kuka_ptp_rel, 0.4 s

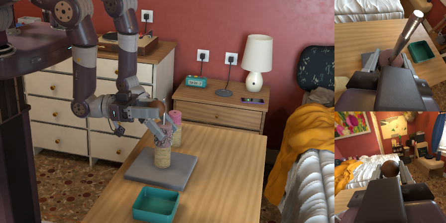R joints -5 50 50 83 0 -99 0, 577 -145 332, 99 8 11, 8 -100 0, 47. L joints -16 54 52 75 0 -57 0, 529 57 157, 79 -23 -57, -28 -96 0, 59. Torso joints 916. Base. Camera 963 -1058 776, -33 85 -41, 92 38 4

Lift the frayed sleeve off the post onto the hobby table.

R: PTP_REL {A1 -0.01, A2 -0.04, A3 0.05, A4 0.06, A5 0.00, A6 -0.09, A7 0.00}
R: GRIP(36.6)
L: PTP_REL {A1 -0.02, A2 -9.67, A3 0.81, A4 7.41, A5 0.02, A6 1.42, A7 0.00}
L: GRIP(49.0)
